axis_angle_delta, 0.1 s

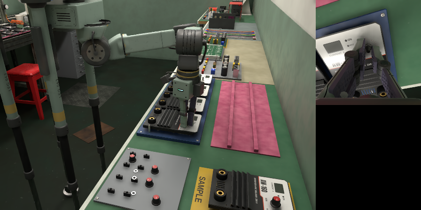R 630 -223 853, 0 0 -100, -28 -96 0, 10. Base. Camera 735 -927 1264, -24 86 -45, 96 26 0

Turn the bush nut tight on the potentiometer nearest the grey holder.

position: 0.1 0.3 -0.2; rotation: 0.00 0.00 -1.00 24.8; gripper: 1.0
